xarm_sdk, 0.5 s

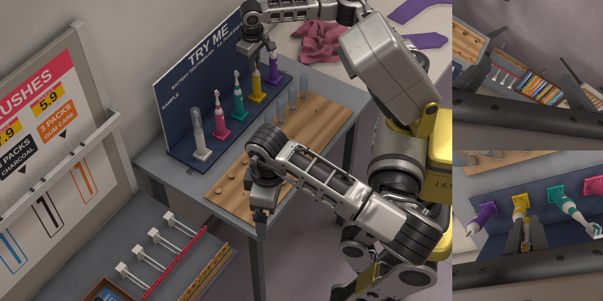R 512 -366 186, 0 1 -100, 37 93 0, 12. L 292 340 476, 0 0 -100, 0 100 0, 110. Base. Camera 114 1000 1514, 23 -59 -77, -96 -27 -8
right.set_servo_cartesian([511.5, -365.9, 185.6, 179.7, -0.2, 158.5])
right.set_gripper_position(96)
left.set_servo_cartesian([292.1, 340.3, 476.2, -179.9, 0.1, -180.0])
left.set_gripper_position(850)
base.move(0.0, 0.0, 0.0)

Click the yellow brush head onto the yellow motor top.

right.set_servo_cartesian([514.8, -388.9, 190.0, 180.0, 0.0, 158.4])
right.set_gripper_position(3)
left.set_servo_cartesian([292.2, 340.5, 476.1, -179.9, 0.0, -180.0])
